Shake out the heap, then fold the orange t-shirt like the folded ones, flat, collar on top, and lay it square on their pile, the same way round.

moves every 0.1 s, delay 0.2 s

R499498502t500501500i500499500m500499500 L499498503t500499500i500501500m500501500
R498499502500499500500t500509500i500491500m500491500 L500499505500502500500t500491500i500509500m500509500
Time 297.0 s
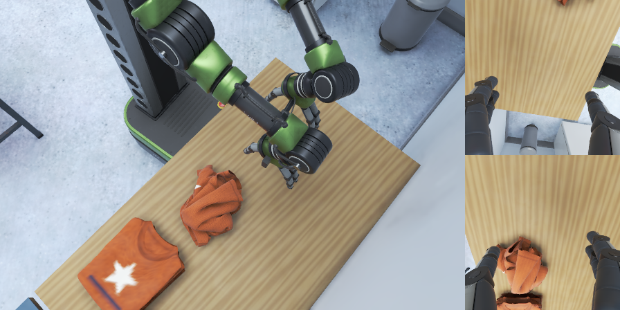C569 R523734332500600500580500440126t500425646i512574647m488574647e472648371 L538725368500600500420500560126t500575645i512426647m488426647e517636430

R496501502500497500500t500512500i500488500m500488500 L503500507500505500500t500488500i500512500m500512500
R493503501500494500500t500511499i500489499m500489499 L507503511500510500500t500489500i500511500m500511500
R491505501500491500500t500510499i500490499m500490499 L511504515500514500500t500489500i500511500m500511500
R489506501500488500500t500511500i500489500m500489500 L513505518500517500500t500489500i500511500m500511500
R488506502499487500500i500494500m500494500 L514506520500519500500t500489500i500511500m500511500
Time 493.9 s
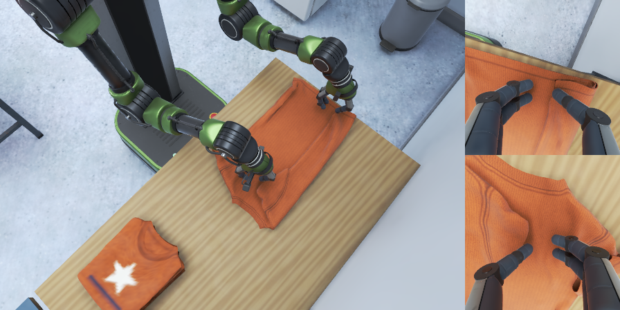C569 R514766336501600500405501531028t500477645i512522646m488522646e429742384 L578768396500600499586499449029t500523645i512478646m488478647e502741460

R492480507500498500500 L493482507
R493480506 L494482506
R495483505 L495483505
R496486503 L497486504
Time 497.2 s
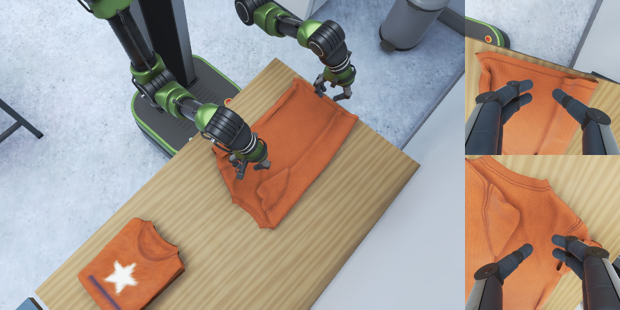C569 R510755340501600500404501529028t500477645i512522646m488522646e441742400 L575757400500600500586500449029t500523645i512478646m488478647e516740474

R493500493 L493499493 B500507500
R495500495 L495499495 B500505500
R496500497 L496499496 B500503500
R497499498
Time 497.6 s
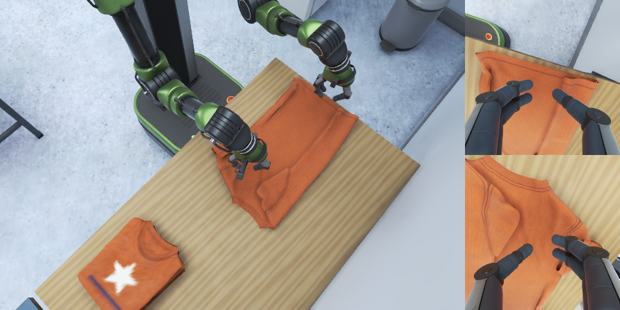C569 R510755340501600500404501529028t500477645i512522646m488522646e443742402 L575757400500600499586500449029t500523645i512478646m488478647e518740475

L498500500
hold
L499500501
hold
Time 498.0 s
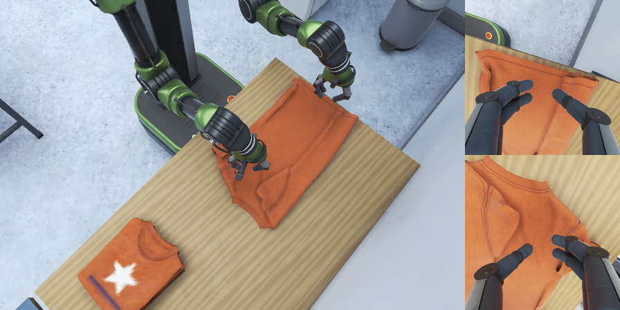C569 R509755340500600500404501529028t500477645i512522646m488522646e444742402 L574757400500600499586500449029t500523645i512478646m488478647e518740475

hold
R496499505500502500500t500493500i500507500m500507500 L495500505500501500500t500506500i500494500m500494500
R491499511499505499500t500485500i500515500m500515500 L489501510499503499500t500509500i500491500m500491500
R485499519499508499500t500485500i500515500m500515500 L481503517499505499500
R480500525499510499500 L475503522499506498500t500504500i500496500m500496500
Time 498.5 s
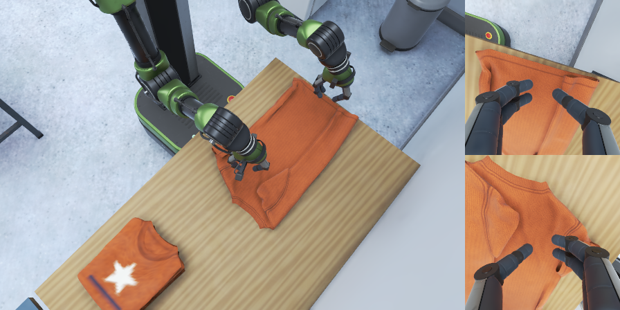C569 R509755340500600500404501529030t500476645i512523646m488523646e443742402 L574758400500600499586500449031t500525646i512477646m488477647e518740475

R477500527499512498500 L471504525499507498500
R476500528499513498500 L470505526499507498500
R476500529499513498500 L470505526499507499500
R476500528499513499500 L471505526499507499500
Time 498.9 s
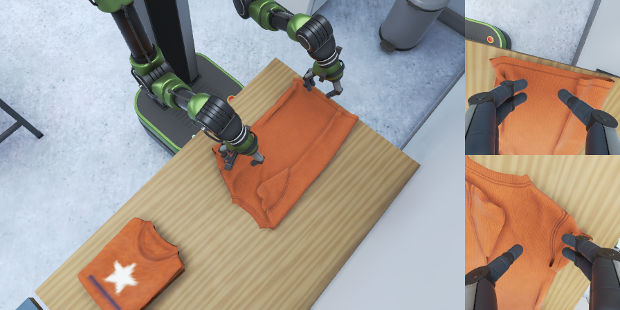C569 R503755347502600498408502539059t500461645i512537646m488537646e437745410 L567759406502600498583497444046t500532646i512469647m488469647e512743483

R480500525499511499500 L475504522499506499500
R484500519500509499500 L480503517499505499500
R490500512 L488502511
hold
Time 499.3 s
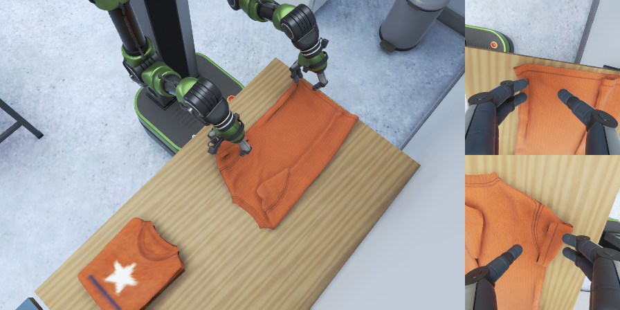C569 R496755356504600497415505552060t500461645i512538646m488538646e429746420 L557760414504600497578495437046t500532646i512469647m488469647e505746494

L498500502
hold
hold
R499499501
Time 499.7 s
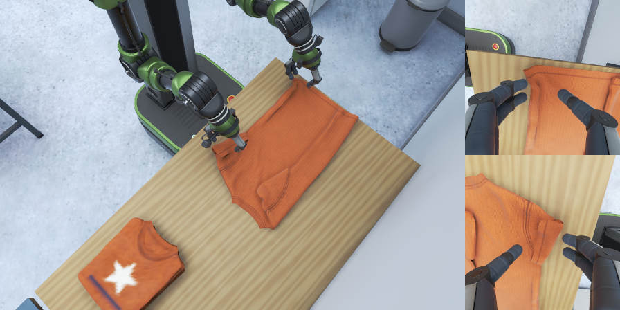C569 R493755358504600497417505556060t500461645i512538646m488538646e426747423 L554761417504600496576494435046t500532646i512469647m488469647e503746498

Rt500504500i500496500m500496500 Lt500497500i500503500m500503500
R498502502499500500500t500512500i500488500m500488500 L498501501501501500500t500493499i500505499m500505499
R496505504t500508499i500494500m500494500 L497502502501503500500t500498500i500502500m500502500
R493509507t500502500i500498500m500498500 L494505503501505501500
R491512509499501499500t500502500i500499500m500499500 L492506503501506501500
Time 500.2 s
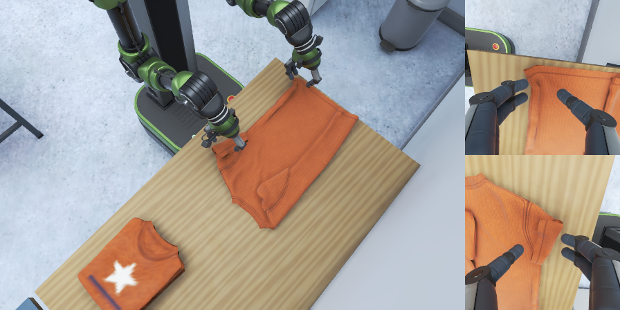C569 R493755359504600497417505556052t500465645i512534646m488534646e426747423 L554761417504600496576495435041t500529645i512472646m488472647e503746498

R491515509t500514497i500489498m500489498 L492509503501505501500
R492517508t500503500i500497500m500497500 L493510503501505500500
R494518506499500500500t500506499i500495499m500495499 L495512502
R496519504t500496502i500501501m500501501 L496513502
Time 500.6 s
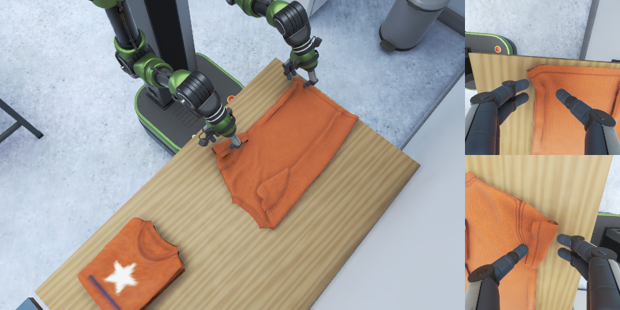C569 R491758360504600496418506556043t500470645i512530646m488530646e421746428 L552763417503600497573496431040t500529645i512472646m488472647e502746500

R498520503i500501501 L497514501
R499520502 L498514501
R499517501 L498513501
R499514501 L499510500
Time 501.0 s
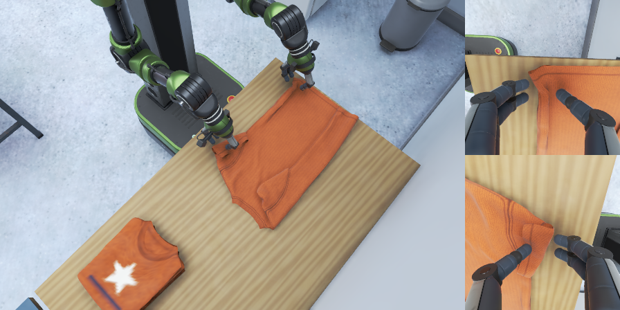C569 R489766362505600495418507557034t500474645i512526646m488526646e417746432 L551767418503600498570497429040t500529646i512472646m488472647e501747502

hold
hold
hold
hold
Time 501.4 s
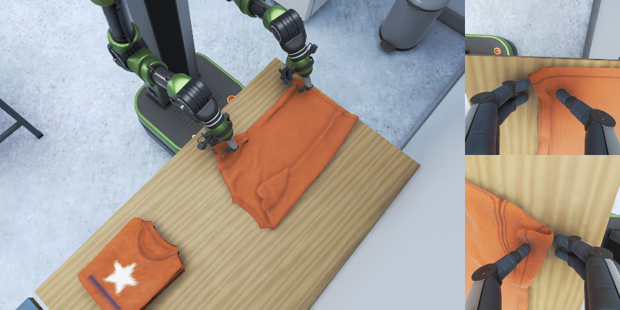C569 R489771362505600495418507557036t500473646i512526647m488526646e416746433 L551771418503600498570497429040t500529646i512472646m488472647e500747504

hold
R500501500t500505500i500496500m500496500 Lt500496500i500504500m500504500
Ri500495500 L501501500t500495500i500505500m500505500
R501500499t500506500i500495500m500496500 L501501499500500500500t500495500
Rt500506500i500495500m500496500 Lt500495500i500505500m500505500
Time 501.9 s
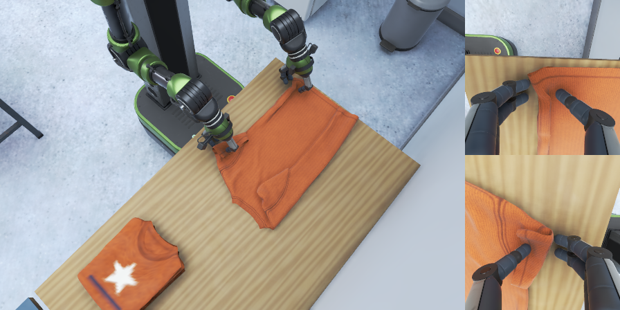C569 R489771362505600495418507557032t500475646i512525647m488524646e416746433 L551771418503600498570497429038t500527646i512474646m488472646e500747503

Rt500506500i500495500m500496500 L501501499t500495500i500505500m500505500
R500501500t500506500i500495500m500496500 L501501500t500495500
R500501499t500506500i500495500m500496500 L501501500t500495500i500505500m500504500
R501501499t500506500i500495500m500496500 L501501500t500495500i500505500m500504500
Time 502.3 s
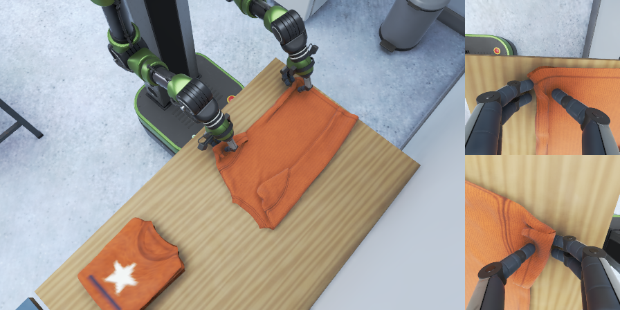C569 R490771362505600495418507557021t500481646i512519647m488520646e416746433 L551771417503600498570497429026t500522645i512479646m488478646e501747503

Rt500506500i500495500m500496500 L501501500t500495500i500505500m500504500
Rt500506500i500495500m500496500 L501501500t500495500i500505500m500504500
R500501500t500506500i500495500m500496501 L501501500t500495500i500505500m500504500
R500501500t500506499i500494499m500495500 Lt500495500i500505500m500504500
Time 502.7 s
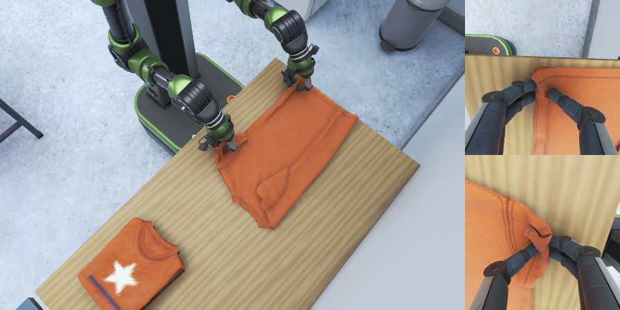C569 R490771361505600494418507556010t500487646i512513647m488515646e416746433 L552771417503600498570496429016t500517645i512485646m488482646e501747503

R500502500t500500499i500494500m500495500 L501501500t500495500i500505500m500504500
R500502500i500494500m500494500 Lt500495500i500505500m500505500
Ri500494500m500494500 Lt500495500i500505500m500505500
R500501500i500493499m500494499 Lt500495500i500505500m500505500
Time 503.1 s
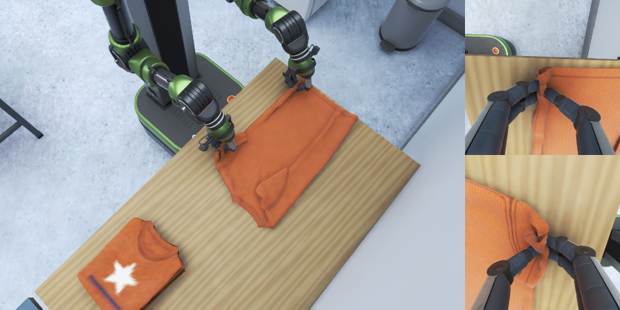C569 R491771361505600495418507557003t500490645i512509647m488511647e417746432 L552771416503600498570496429006t500511645i512490647m488487646e501747502

Ri500493499m500493499 Lt500499500i500506500m500505500
Rt500500501m500493499 Lt500501500i500507499m500505500
Ri500497498m500493499 Li500507499m500506500
Rt500513494i500487493m500489494 Lm500506500
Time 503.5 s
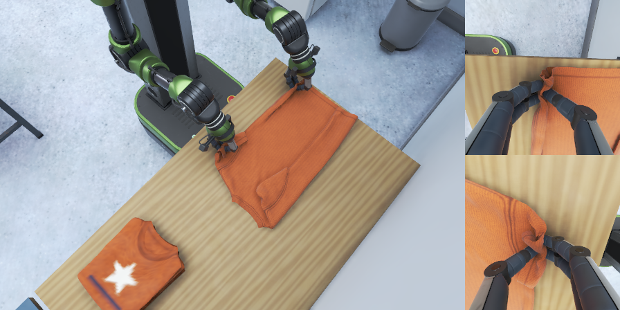C569 R491771361505600495418507557001t500487646i512505648m488506648e417746432 L552771416503600498570496429000t500509646i512493648m488491647e501747502

Rt500526486i500477488m500480489 Lm500506499
Rt500534478i500470482m500473483 Lt500491496i500509496m500506497
Rm500474484 Lt500478489i500518490m500515491
Lt500468480i500527484m500523485
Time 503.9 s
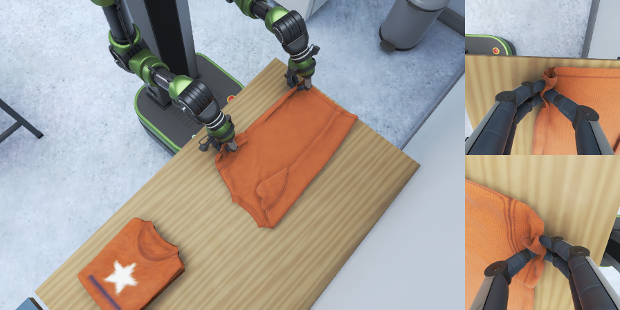C569 R491771361505600495418507557000t500489645i512503647m488504647e417746432 L552771417503600498570497429000t500511646i512495648m488496647e501747502

Ri500473483 L500501501t500466477i500529482m500525484
Lt500467478m500524485
hold
Li500528483
R499498500 L500500501
R500495500 L500498501
R501489499 L500494501501500501500
R503484497501500501500 L500491500
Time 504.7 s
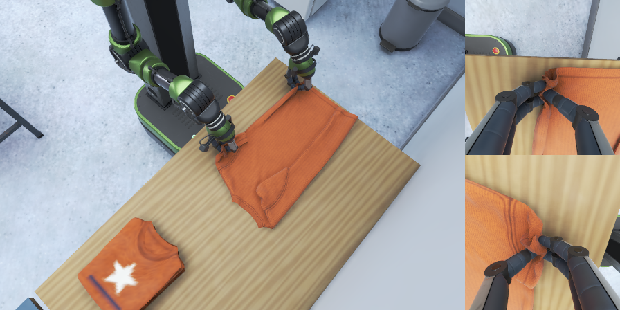C569 R491771361505600495418507557000t500489645i512502647m488503646e417746432 L552771416503600498570497429000t500509645i512496647m488497646e501747502

R504479496 L501488499501500502500
R506478494502500502500 L502488499502500502500
R507479493503500503500 L503488498502500502500
R509480491503500503500 L504490498503500503500
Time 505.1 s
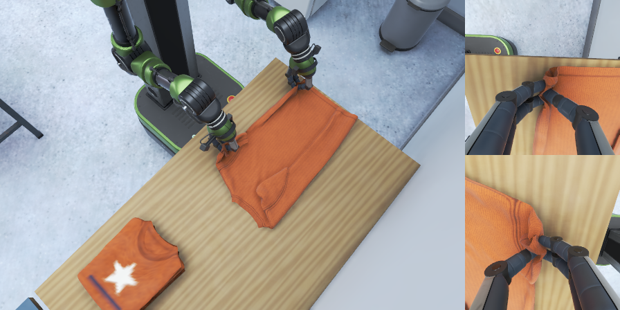C569 R492766360504600495418506557000t500489644i512502647m488503646e420746429 L552769416501600499570498429000t500509645i512496647m488498646e502746500

R510481490503500504500 L504491496503500503500
R512482489504499504500 L505492496503499504500
R513484489504499504500 L505493495503499504500
R514486488504499504500 L506494495503499504500
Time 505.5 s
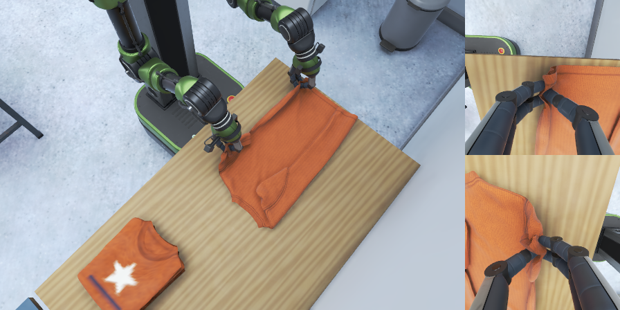C569 R494760357501600499418501557000t500489644i512502647m488503646e427747422 L554765415498600502570502429000t500509645i512496647m488498646e505746495

R515489486504499505500t500531480 L506495495504499503500
R516493485504499505500 L506497495504499504500
R516496484504499505500 L506498495504499504500
R517498485504499504500 L506499495503499504500
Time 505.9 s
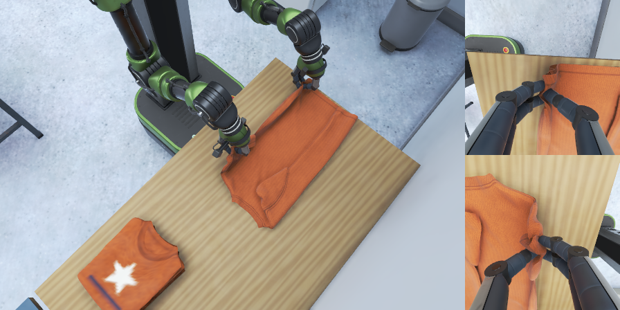C569 R499755353496600503417494556000t500490644i512502647m488503646e436745413 L556763413494600506571508430000t500509645i512496647m488498646e508745490

R517499484504499504500 L506499495503499503500
R517500485504499504500 L506499495503499503500
R516501484504499504500 L506499495503500503500
R516502484503500503500 L506500495503500503500
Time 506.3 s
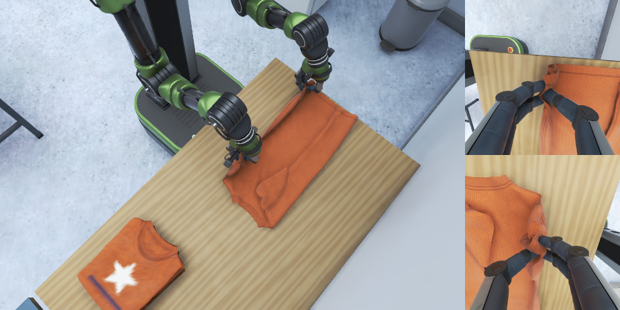C569 R504755348490599508417487554000t500490644i512502647m488503646e444743405 L558763412489599510571514431000t500509645i512496647m488498646e511744485

R516502484503500503500 L506500495503499504500
R517503484503500504500 L505500495504499504500
R517504485504500504500 L506500495504499504500
R516506485504500504500 L505501496504499504500
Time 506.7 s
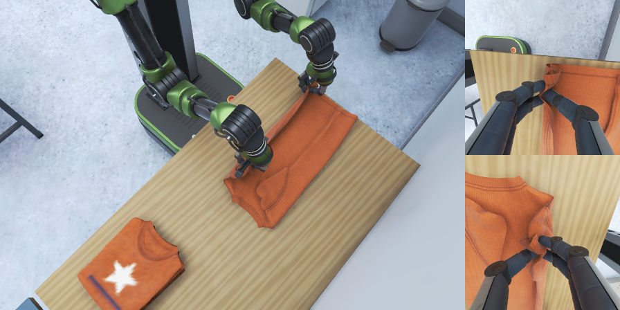C569 R509755343486598512417481553000t500490644i512502647m488503646e451739398 L559763410486598513571519432000t500509645i512496647m488498646e514742481

R515507485504500504500 L506502495503499504500
R514509486503500504500 L505503496503499504500
R514510486503500504500 L505504496504500503500
R514512487503500503500 L505505496504500503500t500468479
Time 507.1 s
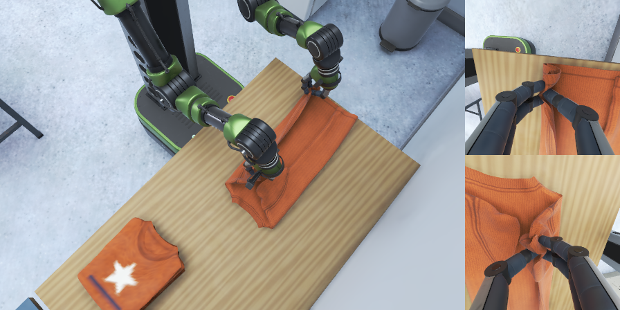C569 R515757337480596518418474552000t500490644i512502647m488503646e457735392 L562764408481596518571526434000t500509645i512496647m488498646e518740477

R512512488503500503500 L505506496503500503500
R509510491502500502500 L504505497502499503500
R506507494 L503504498502499502500
R503503498500500501500
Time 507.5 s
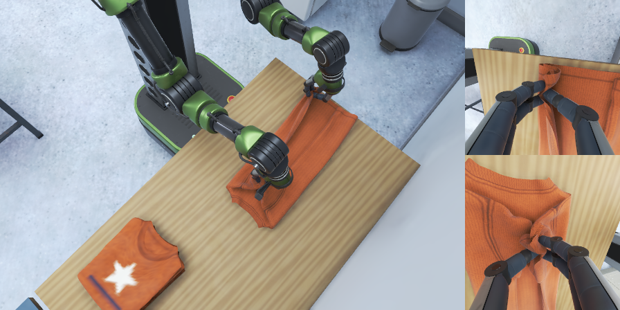C569 R520761332476595522420468550000t500490644i512502647m488503647e462731387 L563765406477595522570532436000t500509645i512496647m488498646e520738473

hold
hold
hold
hold
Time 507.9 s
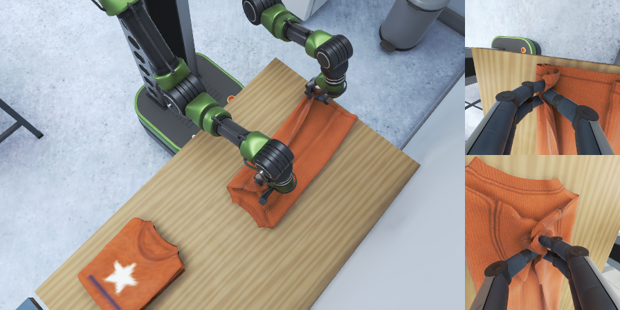C569 R522763331474594523420466550000t500490644i512502647m488503647e463730385 L564767406475594524570534437000t500509645i512496647m488498646e521738472

hold
L500499501
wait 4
R499499500499500498500t500528484i500477486m500478487 L501500501498500498500t500471482i500524485m500520488
R499500500497500496500t500513493i500493494m500494494 L501500502497500497500t500487492i500508493m500505495
R499500501496500495500t500494500i500512499m500512499 L501501502496500495500t500506499i500489498m500487500
R499500501495500495500t500487501i500519500m500518500 L501500502495500495500t500514501i500483500m500481501
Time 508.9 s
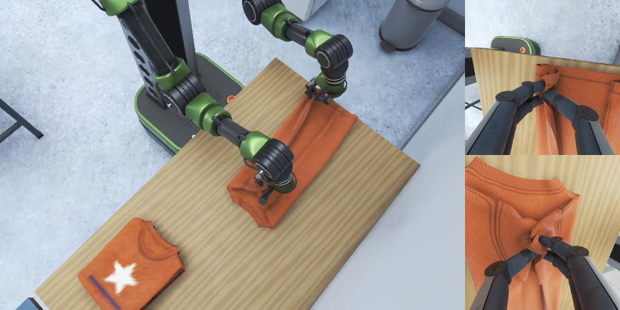C569 R522763330475594522420467550000t500490644i512503647m488504647e463730386 L564767405476594523570533437000t500509645i512496647m488497646e521738472

R499499501495500495500t500484502i500519500m500518501 L501501502495500495500t500517502i500481500m500481501
R499500501495500495500t500489502i500512501m500512501 L501501502495500495500t500511502i500488501m500488501
R499500501495500495500t500497501i500504501m500504501 L501501501495500494500t500504500i500496500m500496500
R500501501495500494500 L501501501495500494500t500499500
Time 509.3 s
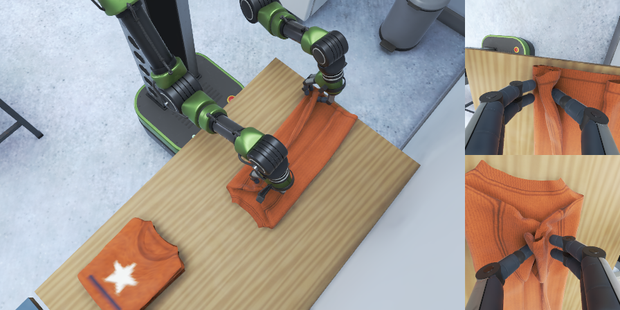C569 R522764330481597517418475552026t500478645i512521646m488521646e460732388 L565767406481597517571526435026t500522645i512479646m488479646e519739475

R499501502495500494500i500499500m500499500 L501501501495500494500t500499500
R500500501495500494500 L501501502495500495500
R501501500494500494500 L503501501495500494500
R504501497494500493500 L505501499494499493500
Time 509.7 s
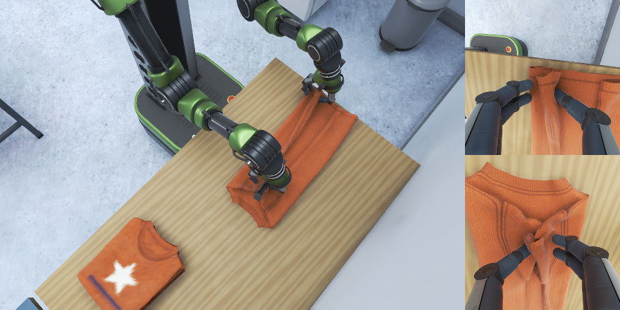C569 R522764330487599511417483553029t500476646i512522647m488523647e457735391 L566768406488599512573517434029t500523645i512478646m488477646e517741478

R507501494493500492500 L509501497493498492500
R510501491492500492500 L512502494492497491500
R512500489494500494500 L515501491494496493500
R513500488496499496500 L516500489
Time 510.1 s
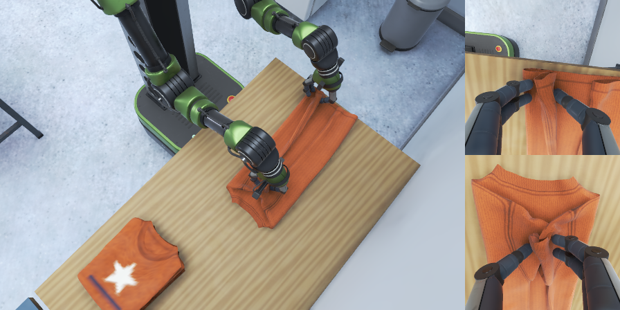C569 R524765329495600504416494554029t500477646i512522647m488522647e455737394 L568768405495600505575507434029t500523645i512478646m488477646e514742482

R513500488 L517500487498497499500
R513500488499498499500 L517500487m500501500
R513499489 L516499487500497500500
R513498489500497500500 L516498487500497499500
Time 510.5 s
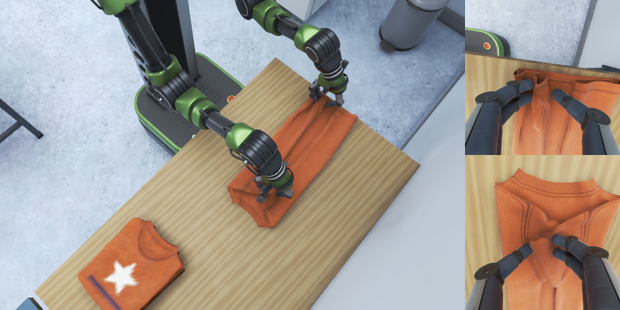C569 R528765324500600500415500553029t500477646i512522647m488522647e455736393 L574769401500600500577501437029t500523645i512478646m488477646e515742481

R512495489500496500500 L515495488500495499500
R510491488500495500500 L513492490500494499500
R507486489500495500500 L510487493500493500500
R505482490500495500500 L508483495500493500500
